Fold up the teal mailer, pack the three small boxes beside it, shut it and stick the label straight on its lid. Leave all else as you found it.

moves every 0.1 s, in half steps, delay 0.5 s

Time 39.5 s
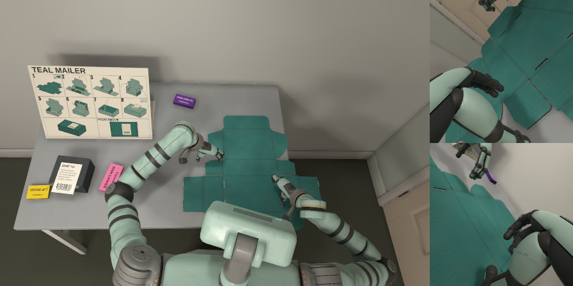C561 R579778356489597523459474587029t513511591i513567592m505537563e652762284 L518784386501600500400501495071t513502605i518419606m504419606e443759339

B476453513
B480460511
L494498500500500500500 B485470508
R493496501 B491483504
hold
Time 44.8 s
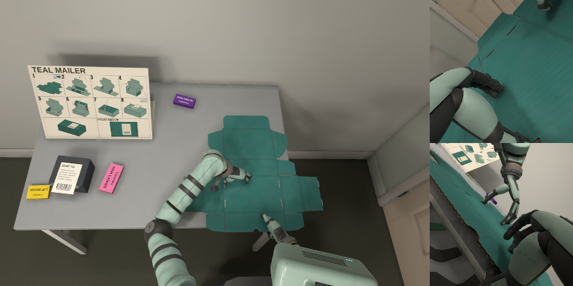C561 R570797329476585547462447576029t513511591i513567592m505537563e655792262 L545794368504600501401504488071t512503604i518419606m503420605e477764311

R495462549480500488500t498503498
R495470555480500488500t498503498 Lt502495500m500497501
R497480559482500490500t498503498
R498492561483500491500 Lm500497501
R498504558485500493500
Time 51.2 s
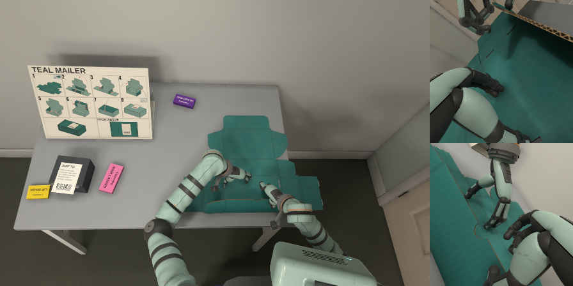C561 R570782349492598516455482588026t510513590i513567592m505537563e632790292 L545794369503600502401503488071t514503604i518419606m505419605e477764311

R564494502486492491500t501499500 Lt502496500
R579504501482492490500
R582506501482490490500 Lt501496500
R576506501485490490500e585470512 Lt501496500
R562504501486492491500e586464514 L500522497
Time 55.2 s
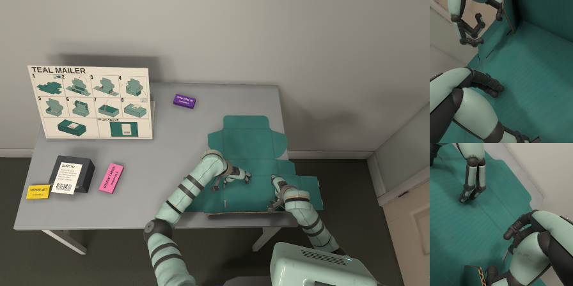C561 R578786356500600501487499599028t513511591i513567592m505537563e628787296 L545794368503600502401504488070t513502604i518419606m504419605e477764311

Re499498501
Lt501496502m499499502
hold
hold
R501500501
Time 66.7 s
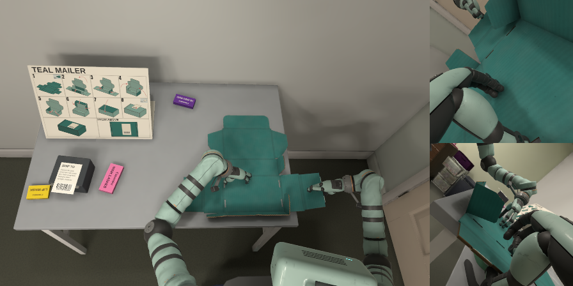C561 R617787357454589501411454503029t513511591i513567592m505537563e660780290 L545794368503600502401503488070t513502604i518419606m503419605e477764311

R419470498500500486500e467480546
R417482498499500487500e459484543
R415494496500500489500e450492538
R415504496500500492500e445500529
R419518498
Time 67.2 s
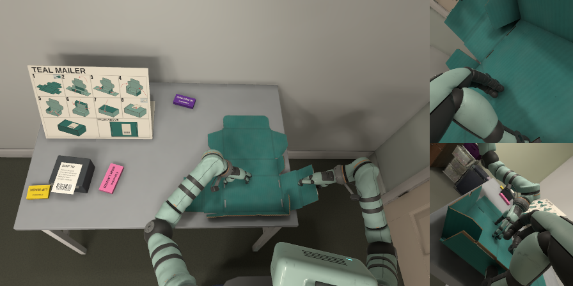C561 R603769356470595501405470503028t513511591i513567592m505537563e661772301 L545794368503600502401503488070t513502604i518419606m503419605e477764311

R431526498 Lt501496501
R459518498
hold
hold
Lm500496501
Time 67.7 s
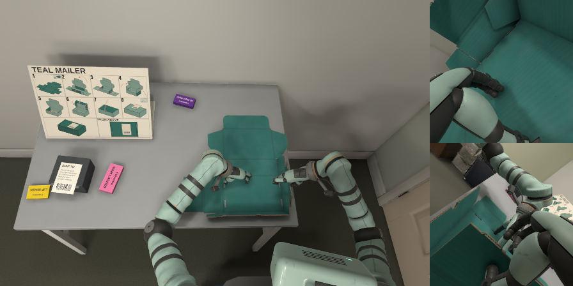C561 R580766355483599501402483503028t513511591i513567592m505537563e649768312 L545794368503600502401504488070t513502604i518419606m504419605e477764311

L500500500500500500500
Rt501499500
Lm500499500
Lm500502499
Rt500500499 Lt500497500m500503499
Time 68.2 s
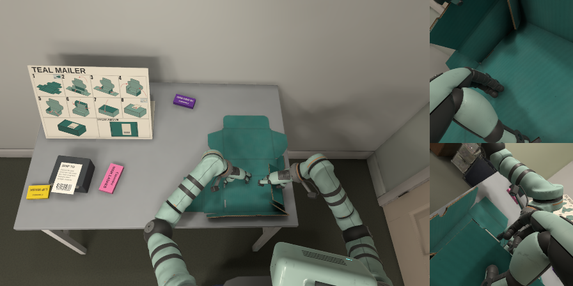C561 R570769355483598501402483503028t513511591i513567592m505537563e643770313 L545794368503600502401503488070t513502605i518419606m503419605e477764311

L500496497
Rt500500499 Lt500498500
Rm500500499 Lt499499500
hold
R504496499t499498500i499503500 Lt499503500i500498500m500498500
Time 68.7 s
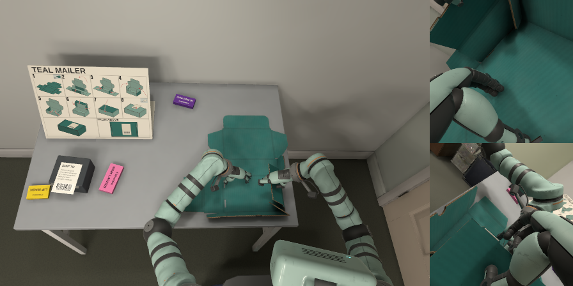C561 R571770355483598501402483503029t513511591i513567592m505537563e643770313 L545794369503600502401503488071t514501605i518419606m504416606e477764311

R530480499t502491506i500508507m501499500
R558464499t500484511i499513513 Lt499504500
R583468502t499485512i500510511
R599484504t500492508e561486479 Lt499503499
R603504503t500499503m499500500e556498468
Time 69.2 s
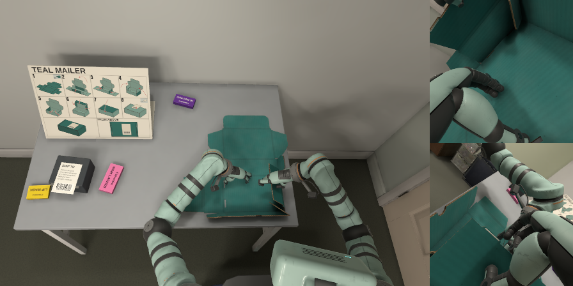C561 R571770355483598501402483503029t513511590i513567592m505537562e643770313 L545794369503600502401503488068t513500605i518419606m504419605e476764311

R599516501t500503501e550502462 Lt500502499
R589516502t499503500e543498467 L500502497499500501500
R571506504e533492479 L500502497497500503500
R537474509499500496500 L499482496
R500444517499500493500 L496458496500498500500
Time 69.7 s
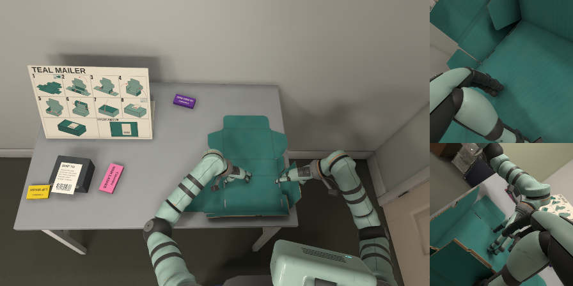C561 R588764356482598501402482503052t513494603i512581604m506536562e656765310 L545794369503600502401503488074t512504605i518417606m504417605e476764311

R462444524499500490500 L489446494501490499500t501499501
R435464530500502489500 L479442490500480497500
R420490533502502490500e434488553 L475442488500476497500
R415512530501502493500e425504543 L476444490501476496500t500499500
R415528527501502493500e425510535 L479450490500478497500
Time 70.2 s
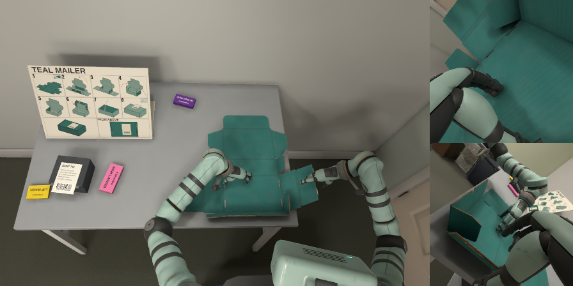C561 R609764357483599501402483503048t513498604i512581604m505536562e667763304 L545793368502600500401502488076t512505604i518417606m504417605e476763311

R419536523501500493500e426514527 L485460490500482497500
R429542516501500493500e433518518 L492476494500490497500
R440542511501502493500e443518508
R452536508
R465528504501500499500
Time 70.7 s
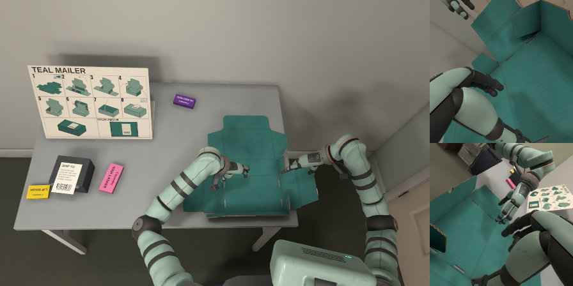C561 R593758366492600500400492504048t513498604i512581604m505536562e655754318 L540777367504600502405504471075t513504605i518417606m504417605e468757311

R482516501501500499500
hold
hold
hold
hold
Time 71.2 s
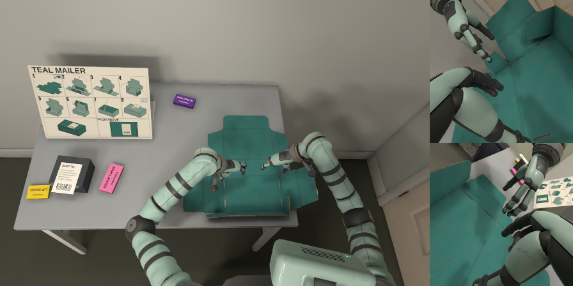C561 R575769372498600500400498505048t513498604i512581604m505536562e639758323 L538772366505600502408506462074t513504605i518417606m504417605e464755310

hold
R501496496
hold
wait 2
Li499499500m500501500
Lt500502500i498498500m500512499
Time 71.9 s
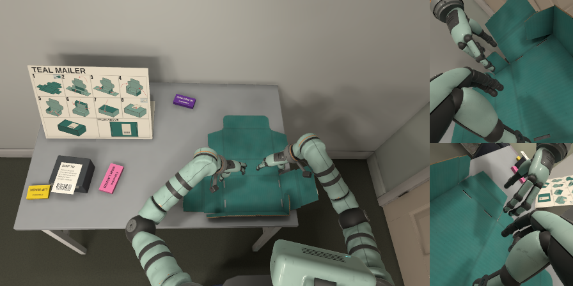C561 R572771372499600500400499505048t513498604i512581604m505536562e637759323 L538772366505600502407506462074t513504605i518417606m504417605e465755310

Lt500504499i497496499m500535486
Lt500505499i496495499m501541470
Lt500505499m502532461
Li498498499m502514470
hold
Lm500501495
hold
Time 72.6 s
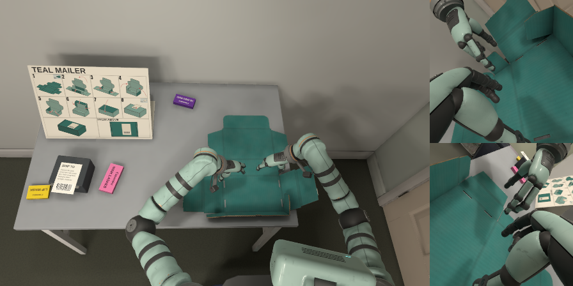C561 R572771372499600500400499505048t513498604i512581604m505536562e637759322 L538772366505600502407506463066t513507604i516414605m503441599e465755310

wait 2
Re511486506
Re537460512
Re549438516
Re546428516
Re539424515
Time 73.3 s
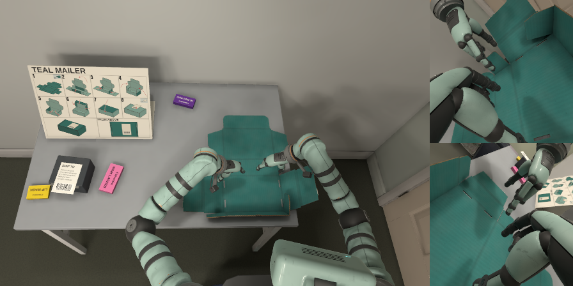C561 R572771372499600500400499505048t513498604i512581604m505536562e637759322 L538772366505600502407506463060t513511603i513413605m505463563e465755310

Re530422513
R500496497e520422512 L500496497
Re513424510
Re507424507
Re497426506
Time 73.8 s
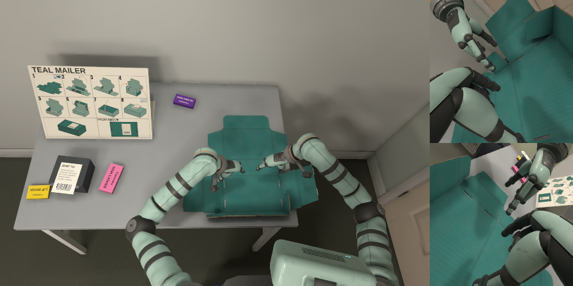C561 R572771372499600500400499505048t513498604i512581604m505536562e647747325 L538772366505600502407505463060t513511603i513413605m505463563e465755310

Re490436504
R503496497
hold
hold
hold
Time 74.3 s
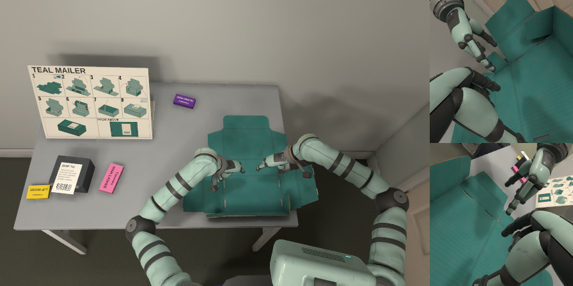C561 R572771372499600500400499505048t513498604i512581604m505536562e653725328 L538772366505600502407505463060t513511603i513413605m505463563e464755310

R494520497 L493488479499490501500t500493501i499502500
R489544497 L485480459497480503500t500490499i499507498
R489560497 L479474445496472504500t500487494i500512491
R489570497e477540508 L477470436496468504500t500487488i500510490
R493564499 L475478435496468504500t500489488i500509488e461478474
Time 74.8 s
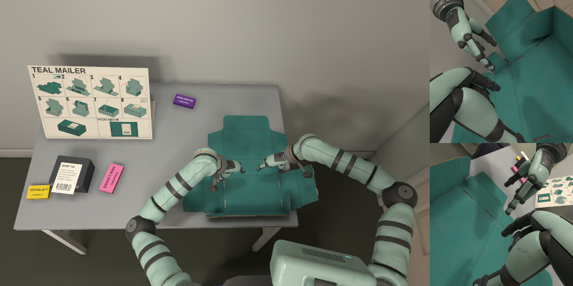C561 R573771372499600500400499505048t513498604i512581604m505536562e653716328 L538772366505600502407505463060t513511603i513413605m505463563e465755310

R497550497 L475490437494466506500t500495498i500501500e465482476
R499536496 L478508440494466506500t500491499i501510498m500500498
R501524499 L481526443494466506500t500498498i500502497m500500499
R501514499 L484536449496468504500t500495499i501506498
R500508497 L485542453496472504500t501489498i502511497m500500498
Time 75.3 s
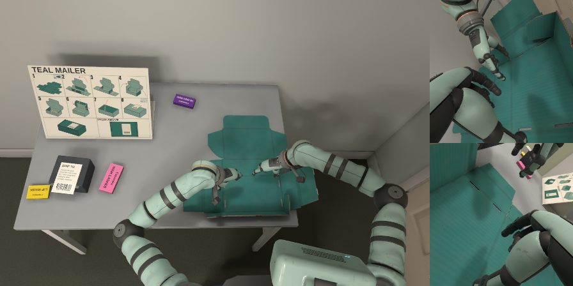C561 R570785372499600500400499505048t513498604i512581604m505536562e650724329 L533767354502600501417502444038t513496599i513427599m505463563e455750305

R501510499 L489536463496478504500t500502498i500499498m500500501
R501512499 L493524476497482503500i499495498
L497512489
Rt501502500 L500502497499498501500
Rt501503500
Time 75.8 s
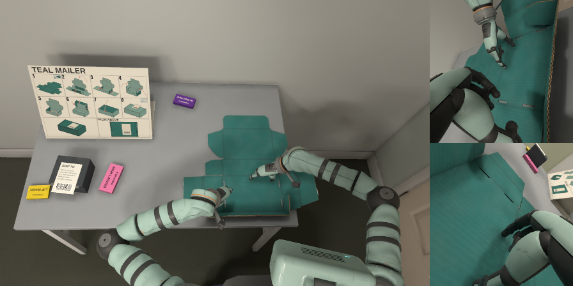C561 R570794372499600500400499505049t513497604i512581604m505536562e648729330 L527772339498600497439496421026t513487593i513434593m505463561e447747296

Ri500501500
R503512497
hold
Rt501503501
L500498503
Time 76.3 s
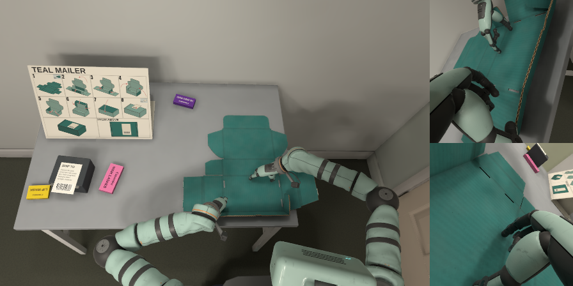C561 R569794372499600500400499505049t512496604i512580604m505536562e647730330 L525778332496600495450494413028t513489591i513433591m505463562e445749293

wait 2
Rt501504501
Rt501504500
R503514497 L501504499501498499500
R501518499500500500500t502505500 L500518497507494496500
R501520499i501500501 L501534496513492493500
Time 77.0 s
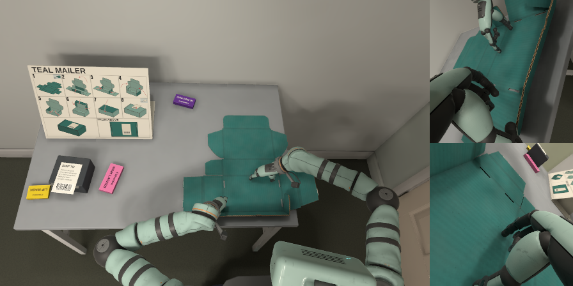C561 R569794372500600500400500505049t512497604i512581604m505536562e647730330 L525778333496600494450493413028t513489591i513432591m505463562e445749293

L501544499514492492500e503558452
Ri500499501 L500544500511492494500
L500538503506496497500
L496520518504494499500
Ri500498500 L488492545506486497500
L487478558506478497500
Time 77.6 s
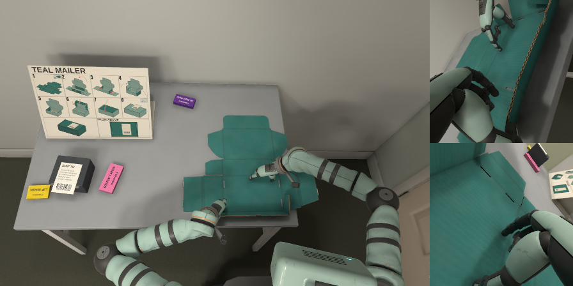C561 R570794372500600501400500505049t513498604i513582605m505536562e647730330 L525784332500600501454501411028t513489591i513432591m505463562e445754289

L492478552507476499500
Ri500498500 L502480545507474499500
Rt501504500 L511482540507472499500
L522482534504476499500
L534484531497486500500
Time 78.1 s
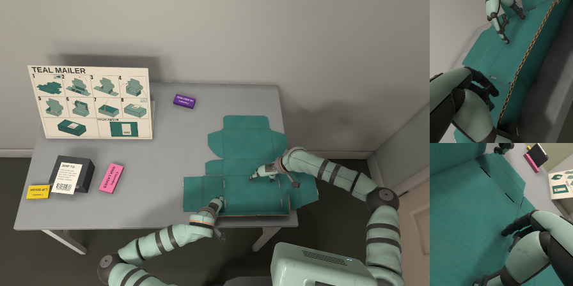C561 R570794372500600501400500505048t513498604i513582605m505536562e647730330 L524789339503600507463508407029t513489591i513432591m505463562e447762283

Ri500497500 L542488529493492501500
L548492523490492501500
Rt501505500 L548496515490492501500t501499499
Ri500497501 L547502505490494501500
Rt500506500 L542506495490494501500
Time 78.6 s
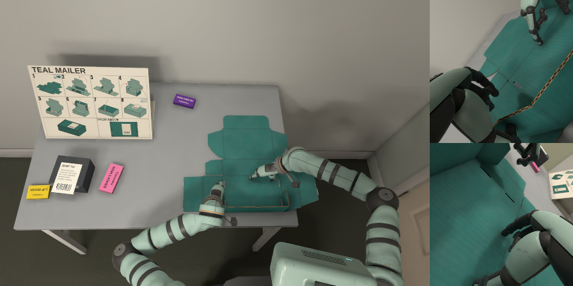C561 R570794372500600501400500505049t513497604i513582604m505536562e647730330 L527784350502599512486512402029t512490591i513432591m505463562e455765292

Rt500507500 L536508485493494501500t502500500
L527510479496496499500t502500500
R500520497t500507500i500496501 L521512479
Rt499508500 L514512480500498500500t502501500
Ri499495501 L512510480
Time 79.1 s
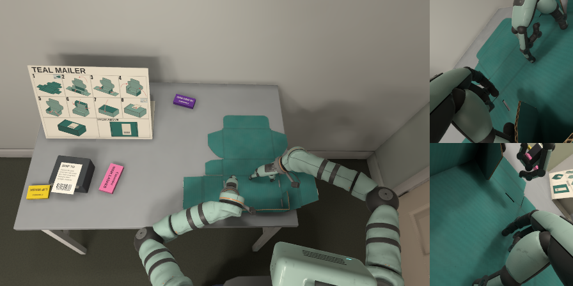C561 R570794372500600501400500505049t513497604i513582604m505536562e647729330 L539784354500600503492503400028t512488590i513432591m505463562e470767305

Rt499509500 L507506487
Ri500494501 L501502496
R499520499499500501500t500510500
L500500500t500501500
Ri500493502
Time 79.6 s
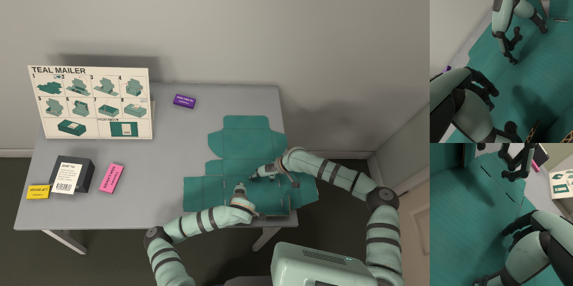C561 R570794372500600501400500505048t513498604i513582604m505536562e647729330 L546787348500600501495501400028t513488590i513432591m505463562e477770306

Rt500511500
Rt500511500
Rt500510500 L497500500
L497502500
L499500501t499501500
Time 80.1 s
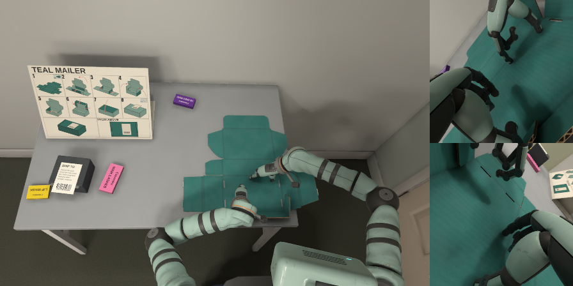C561 R570794372500600500400500505048t512498604i512582604m505536562e647729330 L547788347500600500495500400028t514489590i513432591m505463562e478771305

R501522499i501494500
Lt499500500
hold
L499502493
L500502486
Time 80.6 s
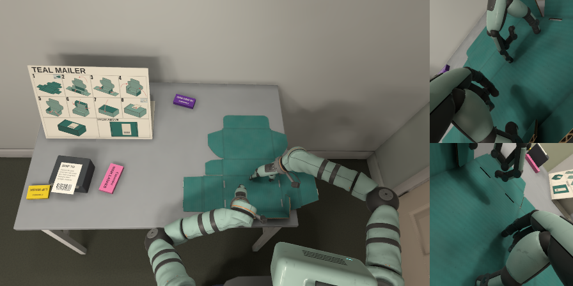C561 R569794372500600500400500505044t512502604i512581605m505536562e647730330 L546788347500600500495500400029t514489591i513432591m505463562e477771305

L500502489
Rt500508501 L500500497
hold
hold
Rt500508501 L488482523
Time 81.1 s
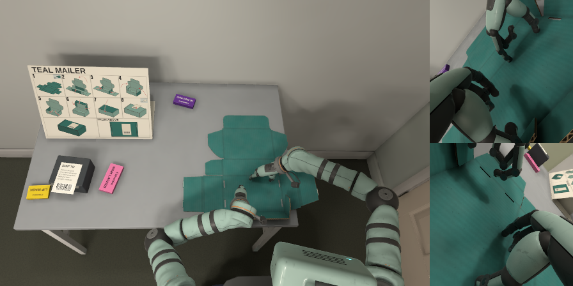C561 R569794372500600500400500505044t512502604i513581604m505536562e647729330 L546788346500600500495500400028t513489591i513432591m505463562e477771305

L477464545500502500500
Rt500507501 L467456543503504500500
L461448532506506500500
L456436515508508500500
L453430504510510499500
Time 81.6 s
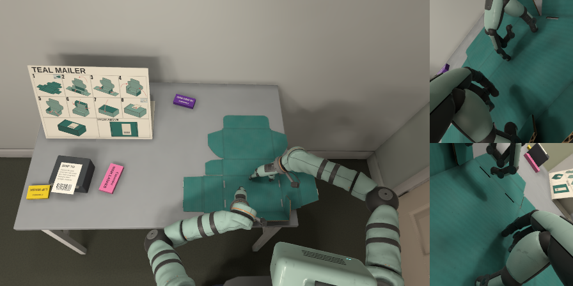C561 R569794372500600501400500505044t512501604i513580604m505536562e647729330 L546788345500600500495500400028t513489591i513432591m505463562e477772304

L453454512507518499500
Ri500495501 L456484526504528499500
L460500534503534497500
L464504538503536497500
Ri501496501 L468508539503536500500
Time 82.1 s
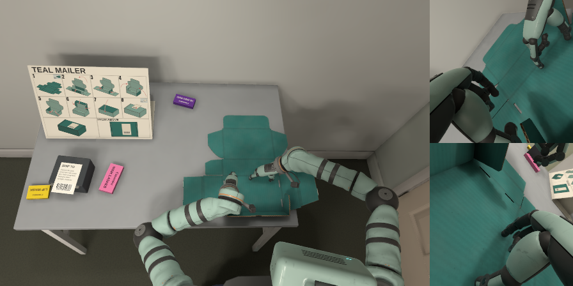C561 R569794372500600501400500505044t512501604i513580604m505536562e647729330 L535773354501600505490506401029t513489591i513432591m505463562e470763307

L473514541503534500500
L477520542504534499500
L481524544504536499500
L484526544503536497500
Rt500507501 L485528545503534497500
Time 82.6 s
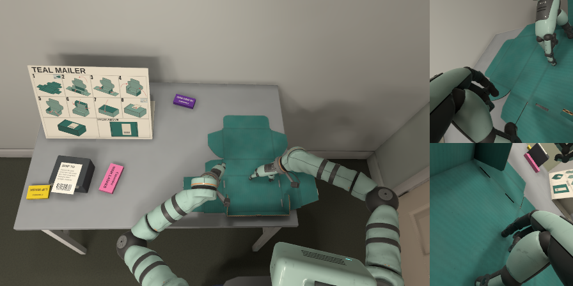C561 R569794372500600501400500505044t512501604i512580605m505536562e647729330 L524770362505600508462509408029t513489591i513432591m505463562e458761300

L487530541504534499500
Ri501497501 L490532538504536499500
L493538532503536500500
L497542525503534500500
Rt500506500 L501544521504534499500
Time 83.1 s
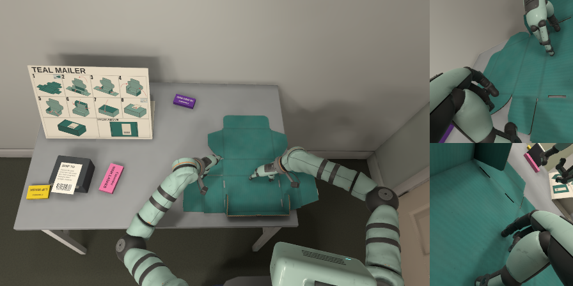C561 R569794372500600501400500505044t512501604i513580605m505536562e647729330 L518777373510599508433513426029t513489591i513432591m505463562e458762298

L504546516504534499500
L506540511503530500500
L504534507503522500500
L504524504503512500500
Rt500506501i500498500 L504514501
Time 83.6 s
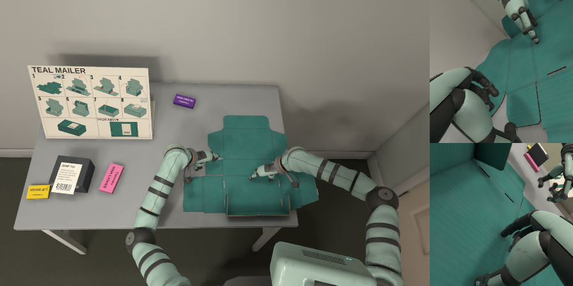C561 R569794372500600501400500505044t512501604i513580605m505536562e647729330 L516787382515599506413516453029t513489591i513432591m505463562e464763304

L503506500499500501500
hold
Rt500506501 Lt501500500
hold
hold
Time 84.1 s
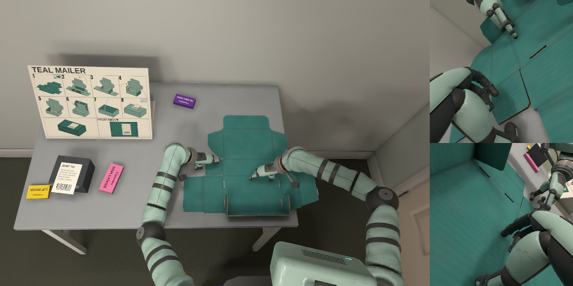C561 R569794372500600501400500505044t512501604i513580605m505536562e647729330 L518797384517598505405518473029t513489591i513432591m505463562e472764308

L507502501
L516502502
L518502502t501500500
L516500502
L511494500t501500500
L507490501
Ri501499501 L506486500t502499500
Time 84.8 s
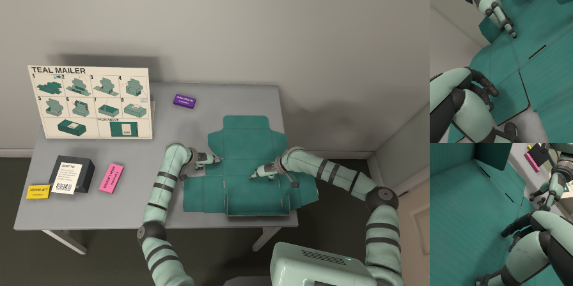C561 R569794372500600501400500505044t512501604i512580605m505536562e647729330 L519797384516599505405517473028t512489590i513432591m505463562e472764308

Rt500506501 L506484500
Ri501499500 L506488500
Ri501500500 L503492500t501498499
L497496500
L492498500t501498499
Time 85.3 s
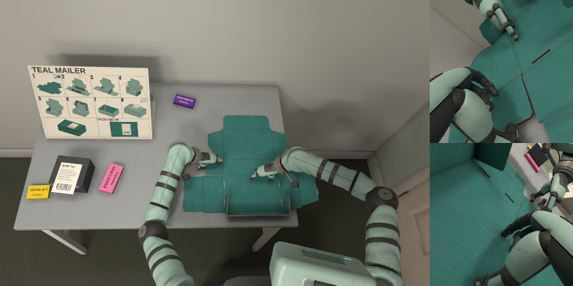C561 R569794372500600500400500505045t512501604i513580605m505536562e647729330 L521796385516599505405517473030t513490591i513432591m505463562e473764309

Rt499505500 L486502500
L486506500t499500500
L493510501t499501500
Rt499504501 L499510501
L501510501
